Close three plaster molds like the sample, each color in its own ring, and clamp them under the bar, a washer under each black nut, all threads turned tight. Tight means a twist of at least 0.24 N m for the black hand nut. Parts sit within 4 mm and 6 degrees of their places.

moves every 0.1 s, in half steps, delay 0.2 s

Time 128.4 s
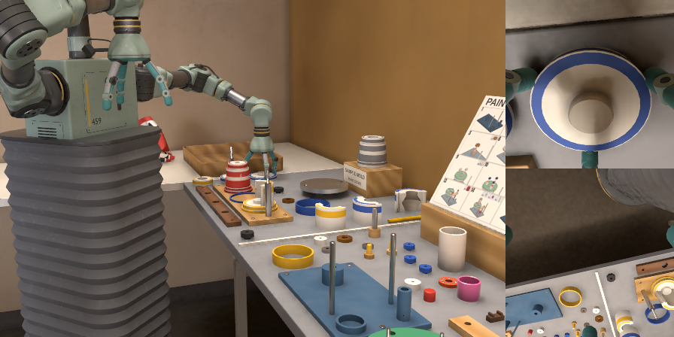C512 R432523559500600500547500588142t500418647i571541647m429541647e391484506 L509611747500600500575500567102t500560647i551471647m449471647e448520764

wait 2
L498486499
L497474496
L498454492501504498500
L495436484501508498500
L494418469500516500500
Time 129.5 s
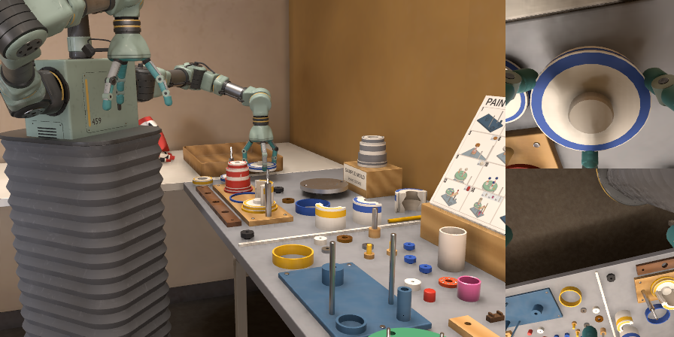C512 R432523559500600500547500588142t500418647i571541647m429541647e391484506 L508598743500600500580500560101t500560647i550471647m450471647e445518765

L475412360500572500500
L474422348500580500500
L471432342500582500500
L471438337500586500500
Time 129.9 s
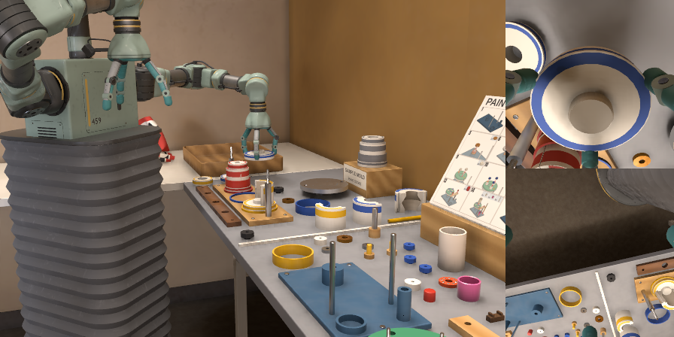C512 R432523559500600500547500588142t500418647i571541647m429541647e391484506 L505585725501600500594500533101t500560647i550471647m450471647e446518765

L469442336499586502500
L469450336499586502500i479514499m522514498
L469462341499582502500
L471482351500578500500
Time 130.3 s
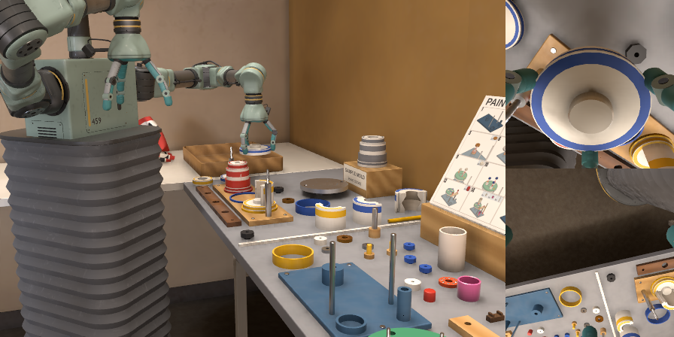C512 R432523559500600500547500588142t500418647i571541647m429541647e391484506 L502576701500600500599500490101t500560647i550471647m450471647e457519759

L473504363500570500500e600510410
L477532381500562500500
L480556401500552500500
L484578424500540500500
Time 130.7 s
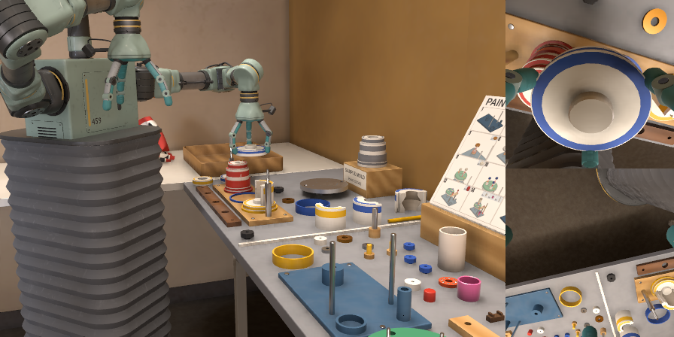C512 R432523559500600500547500588142t500418647i571541647m429541647e391484506 L498574679500600500588500452101t500560647i551471647m450472647e473520747

L486594445500528500500
L492594464498518499500
L493588478498512499500
L495568488m521514498
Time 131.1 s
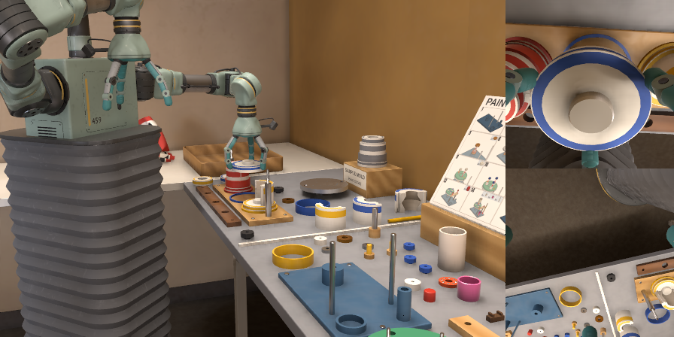C512 R432523559500600500547500588142t500418647i571541647m429541647e391484506 L496585668500600501576501435101t500560647i551471647m450472647e482524737

L496552495
L496530498
hold
hold
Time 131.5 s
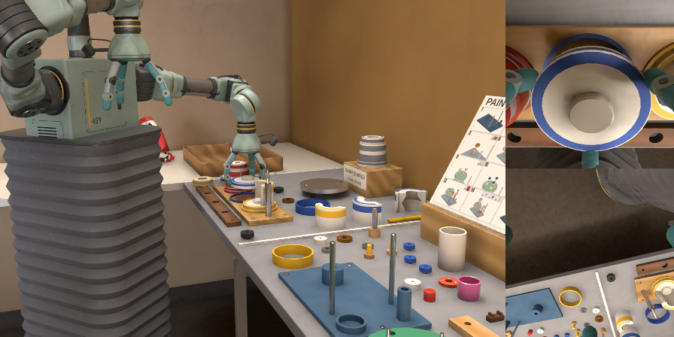C512 R432523559500600500547500588142t500418647i571541647m429541647e391484506 L495596666500600500573500432101t500560647i551471647m450472647e483530734

hold
hold
L496504503
L495514504
L495524504
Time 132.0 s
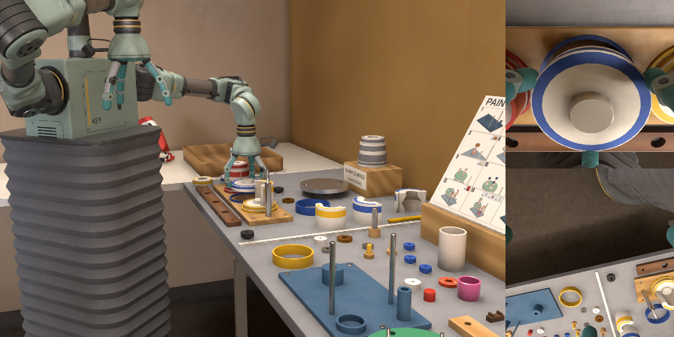C512 R432523559500600500547500588142t500418647i571541647m429541647e391484506 L496598666500600500573500432101t500560647i551471647m450472647e483531734

L495530504i479514498m520515498
L495530502
L496528500
L498522499
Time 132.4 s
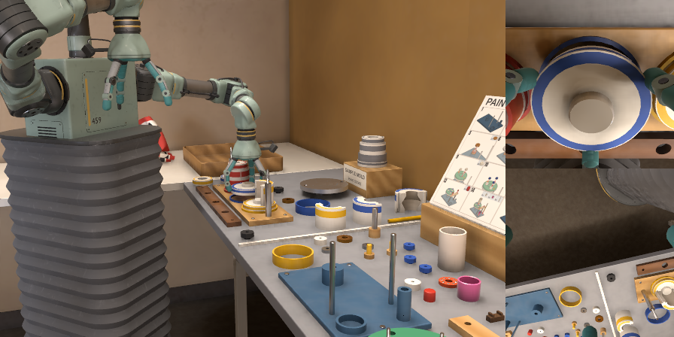C512 R432523559500600500547500588142t500418647i571541647m429541647e391484506 L495602666500600500573500432101t500560647i551471647m450472647e483532735

L498518499
L498512499
L497508501
L497506501
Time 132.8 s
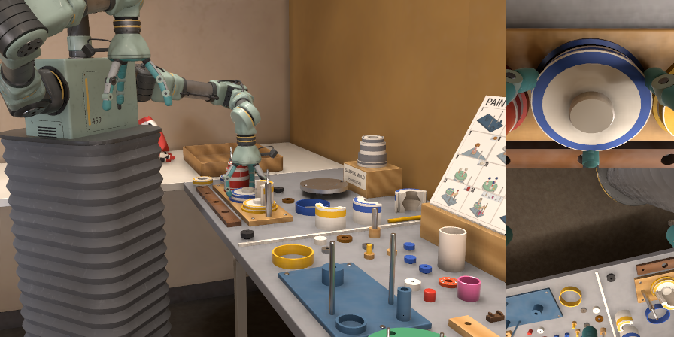C512 R432523559500600500547500588142t500418647i571541647m429541647e391484506 L495605666500600500573500432101t500560646i551471647m450472647e483534734

hold
hold
hold
Lt500491500i490507500m511507500
L498496499t500499500i500500501m500500501
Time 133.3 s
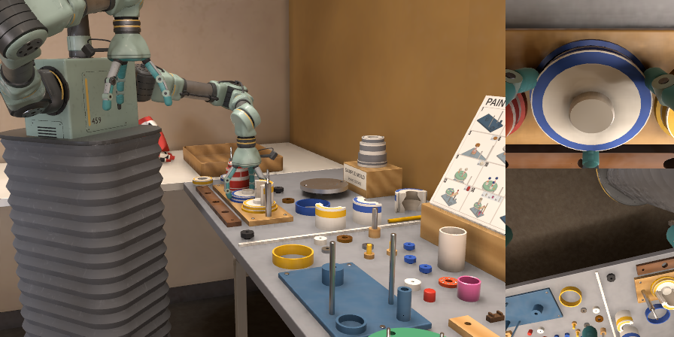C512 R432523559500600500547500588142t500418647i571541647m429541647e391484506 L495607666500600500573500432103t500561646i551471647m449472647e483535734

Lt500501500i501499500m499499500
Lt500502500i502499500m498499500
L497496501t500503500i503498500m497499500
L497494501t500508500i507496500m493496500
L497490501m493495500
L498484499t500504500
L498472499
L498460499i501499499
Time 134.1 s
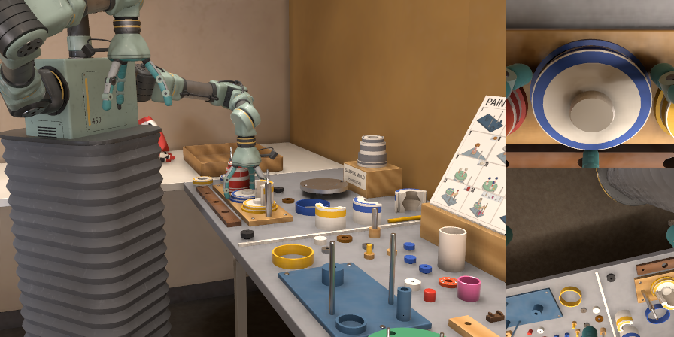C512 R432523559500600500547500588142t500418647i571541647m429541647e391484506 L495606666500600500573500432118t500569646i558467647m442468647e483535734

L497450501
L497444501t500499500
L496452500
L496462498
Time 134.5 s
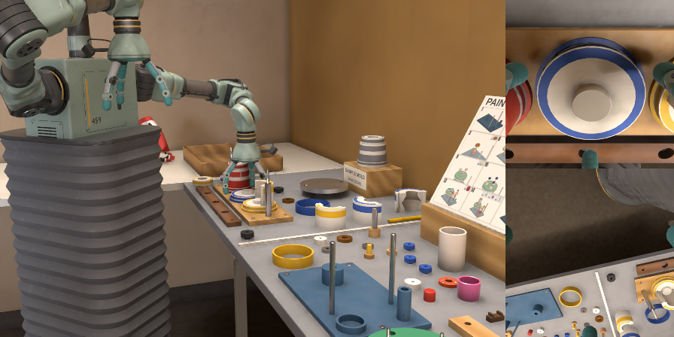C512 R432523559500600500547500588142t500418647i571541647m429541647e391484506 L495602666500600500573500432122t500570646i559466647m440466647e483533735

hold
L498486499
hold
hold
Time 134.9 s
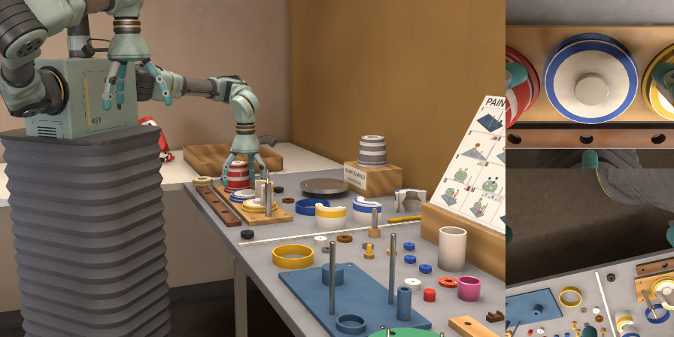C512 R432523559500600500547500588142t500418647i571541647m429541647e391484506 L495596666500600500573500432122t500569646i560466646m440466647e483530735

hold
hold
L509488516t500491500i492505500m506503499
L523476533500498500500t500488500i489506500m509505499
L543456559500486500500t500490500i489506500m509505499
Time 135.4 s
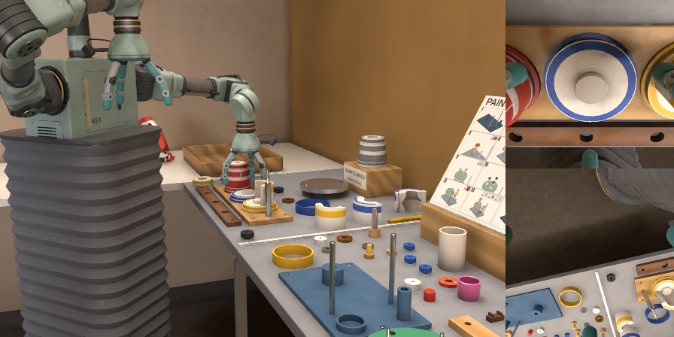C512 R432523559500600500547500588142t500418647i571541647m429541647e391484506 L495595666500600500573500432122t500569646i560466646m440466647e483530735

L556442577500474500500t500494500i489506500m511506500
L561440582500458500500t500496500i489506500m511506500
L554444577500450500500t500496500i489506500m511506500
L541456558500452500500t500494500i489506500m511506500
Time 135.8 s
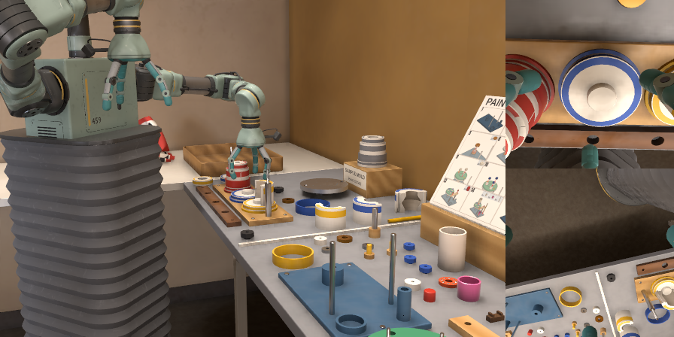C512 R432523559500600500547500588142t500418647i571541647m429541647e391484506 L500591673500600500576500435096t500557647i547473646m451472646e479527740

L529466543500462500500t500492500i490506500m510506500
L516478525501476498500t500491500i491506500m510506500
L507488513501486498500t500488500i496502500m504502500
Lt500488500i496502500m504502500
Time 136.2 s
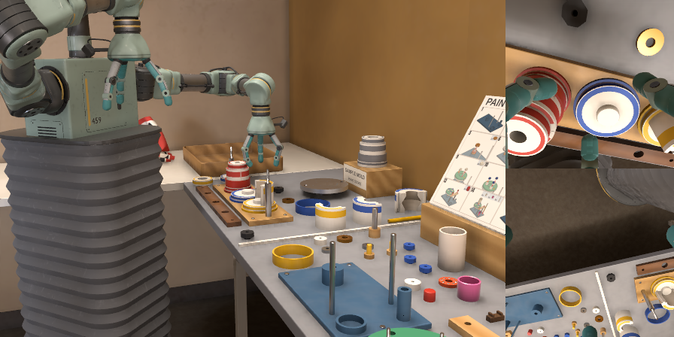C512 R432523559500600500547500588142t500418647i571541647m429541647e391484506 L508584683500600500589500455072t500550647i534480646m464479646e475524745

L499496502t500492500i499500500m501500500
Lt500497499i493504498m508505498
L498496499500500500500t500497500i499501500m502501500
Lt500496499i496503499m504502499
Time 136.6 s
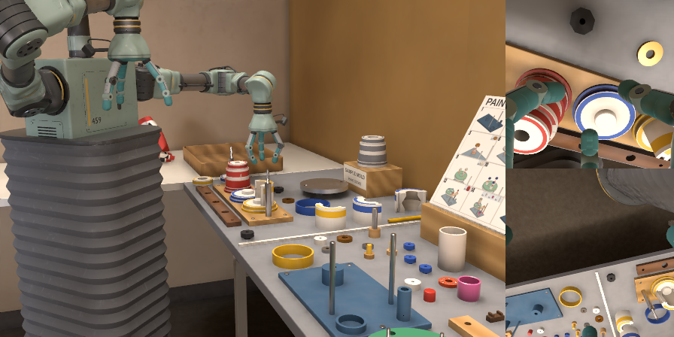C512 R432523559500600500547500588142t500418647i571541647m429541647e391484506 L509583684500600500592500460054t500536647i529483646m470482646e474523746

Lt500500501i502499501m499499501 B503499498
Lt500498500i498501500m503502500 B510496493
Lt500493498i491505497m509506497 B521493487
Lt500498500i502499501m498499501 B531489480
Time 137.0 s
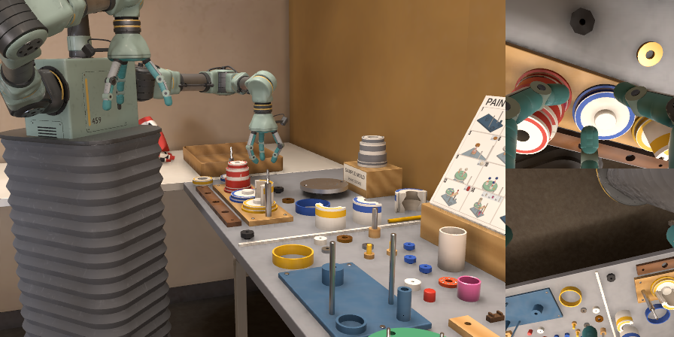C512 R432523559500600500547500588142t500418647i571541647m429541647e391484506 L509583684500600500592500460047t500533646i526485646m473484646e474523745

B540486475
Lt500503501 B547482470
B552480467
B555479464
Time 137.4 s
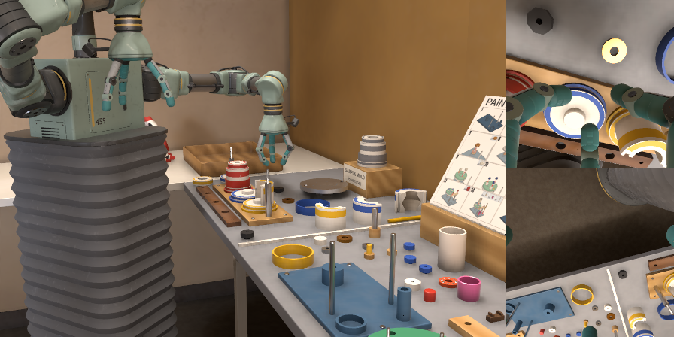C512 R435523548500600500551500586142t500418647i571541647m429541647e392484496 L519583669500600500590500456044t500531646i525485646m474485646e488523731

B556479463
B556479463
B553480465
B549481468
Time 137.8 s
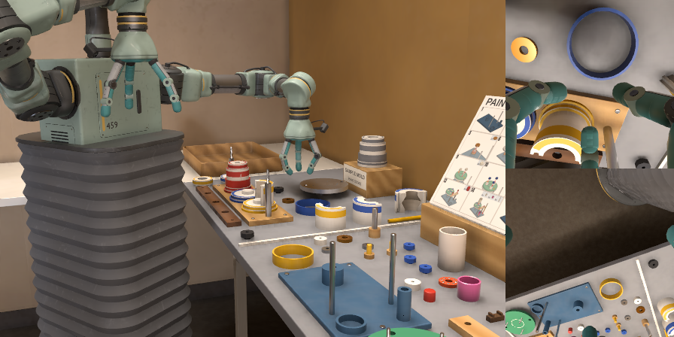C512 R442523525500600500559500580142t500418647i571541647m429541647e393484478 L537583637500600500585500447049t500532646i528484647m472484647e511523703

B543484473
B535487478
B525491483
B515494490
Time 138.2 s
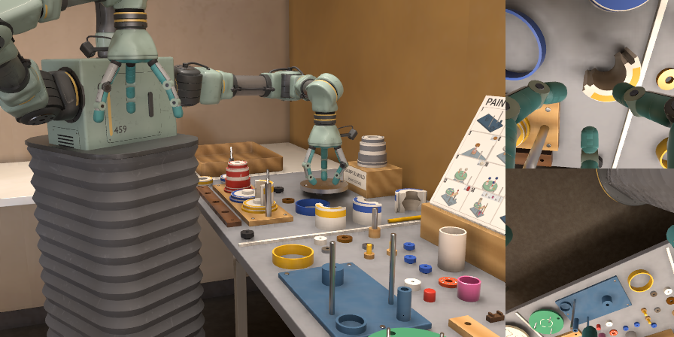C512 R445523503500600500566500575142t500418647i571541647m429541647e393484461 L550583607500600500580500440049t500532646i528484647m472484647e530523675

hold
hold
hold
hold
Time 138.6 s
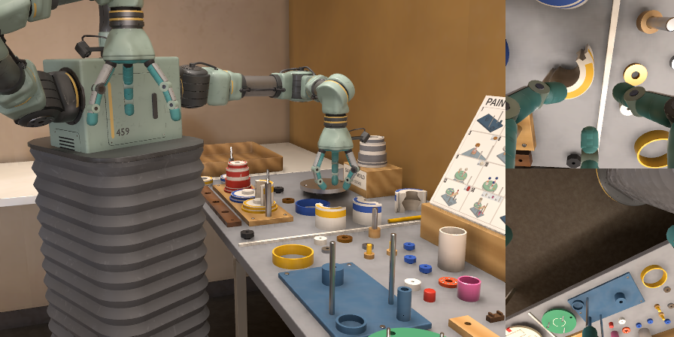C512 R446523495500600500569500573142t500418647i571541647m429541647e392484455 L553583595500600500578500437049t500532646i528484647m472484647e536523665

hold
hold
hold
hold
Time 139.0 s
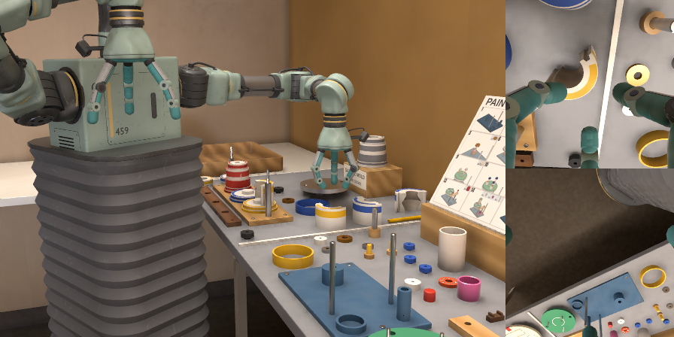C512 R446523496500600500569500573142t500418647i571541647m429541647e392484455 L553583596500600500578500437049t500532646i528484647m472484647e536523664

hold
L513500514501490498500
L533504527502476496500
L562508549501458494500
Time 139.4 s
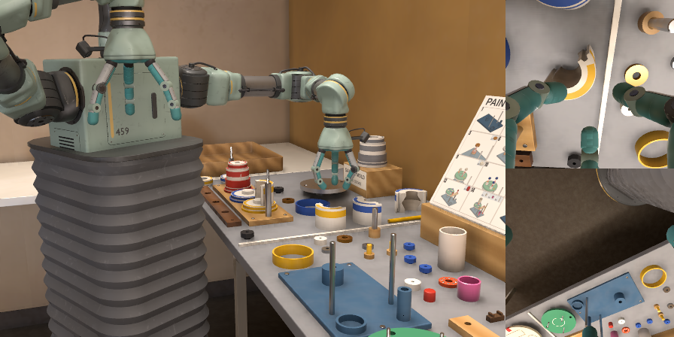C512 R446523496500600500569500573142t500418647i571541647m429541647e392484455 L553583596500600500578500437049t500532646i528484647m472484647e536523664

L587512567500442491500
L611514586499428488500
R497498501 L624518600499418488500
L635518608499410486500
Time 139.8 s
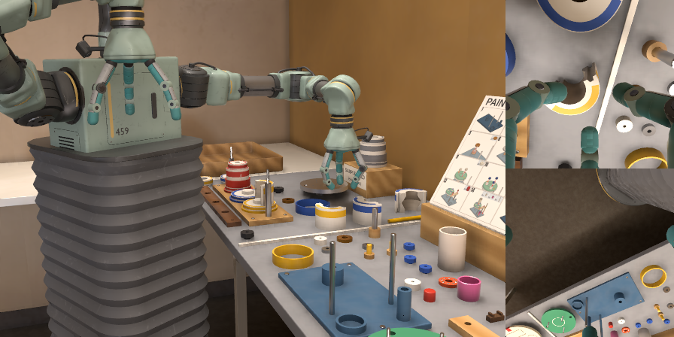C512 R446523496500600500569500573142t500418647i571541647m429541647e392484455 L561584601502600501587499451049t500532646i528484647m472484647e535523667

L638520612497408485500
L640520611496406482500
L639520610495408484500
L632518606493412483500
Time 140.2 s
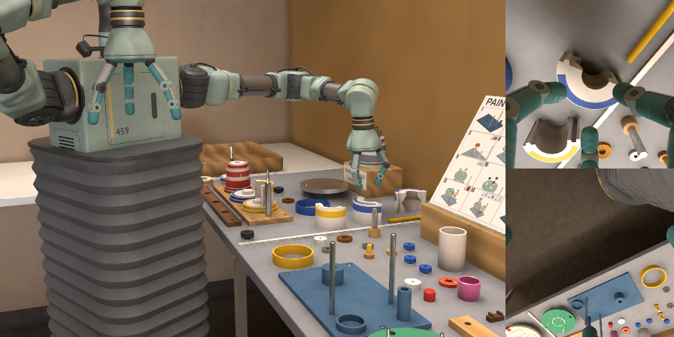C512 R446523496500600500569500573142t500418647i571541647m429541647e392484455 L580587616507600502599493492049t500532646i528484647m472484647e532523670

L622516599492418485500
L604514585494430486500
L586510568495442488500
L562508549497458489500
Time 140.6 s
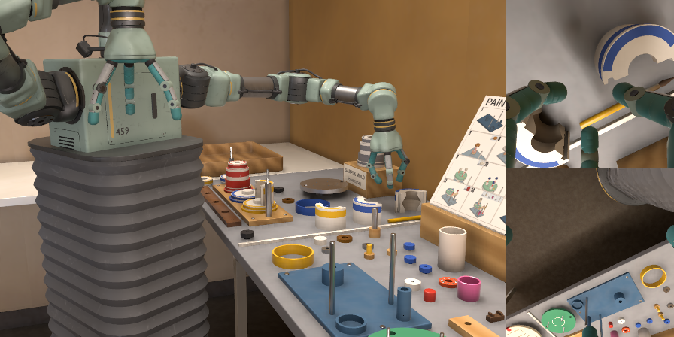C512 R446523496500600500569500573142t500418647i571541647m429541647e392484455 L601590632513599504592486537049t500532646i528484647m472484647e534525668

L543504534498470492500
L524502519498482495500
hold
hold
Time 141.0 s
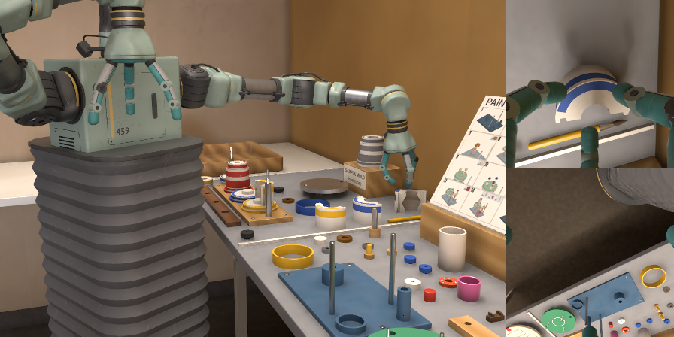C512 R446523496500600500569500573142t500418647i571541647m429541647e392484455 L613592641517598505578483560049t500532646i528484647m472484647e537527663

L499496502
hold
hold
L497502496t500501501i501499500
L496508495
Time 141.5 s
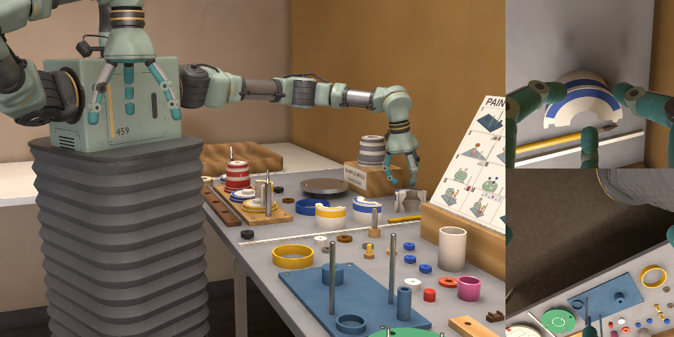C512 R446523496500600500569500573142t500418647i571541647m429541647e392484455 L615593643518598505575483564049t500532646i528484647m472484647e537527662

L496522495t500501500
L496532498
L496538498
L497536501
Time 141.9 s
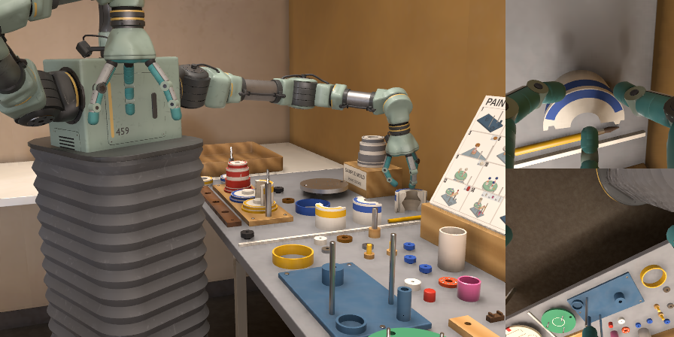C512 R446523496500600500569500573142t500418647i571541647m429541647e392484455 L615595642518598505575483563050t500533647i529483647m472484647e537528662

L497528501
L497518501
L496510500
hold
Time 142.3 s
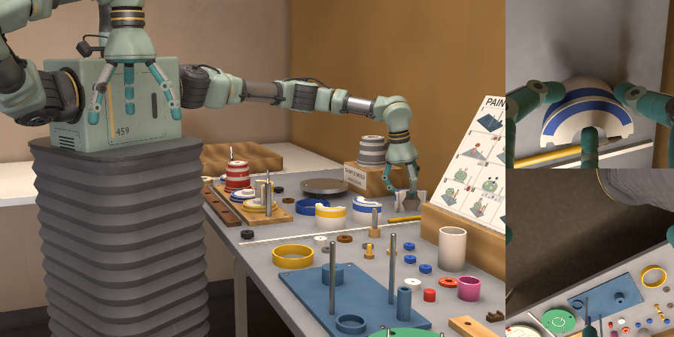C512 R446523496500600500569500573142t500418647i571541647m429541647e392484455 L615600642518598505575483563051t500533647i529483647m472484647e537530661

hold
hold
L498496499
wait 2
Lt500496500i496503500m504503500
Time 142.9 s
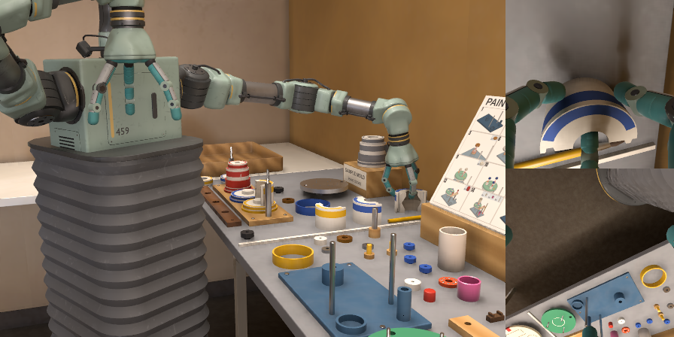C512 R446523496500600500569500573142t500418647i571541647m429541647e392484455 L615602642518598505575483563051t500533647i529483647m472484647e537531661

Lt500495500i495503500m505503500
Lt500495500i495503500m505503500
Lt500495500i495503500m505503500
Lt500495500i495503500m505503500
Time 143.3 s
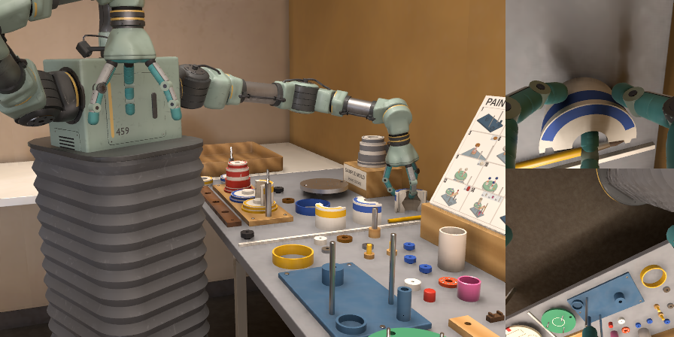C512 R446523496500600500569500573142t500418647i571541647m429541647e392484455 L615602642518598505575483563044t500530647i526485647m474485647e538531660

Lt500495500i495503500m505503500
Lt500499500i497501499m502501499
Lt500495498i492504496m508504496
Lt500491496i487507494m513507494
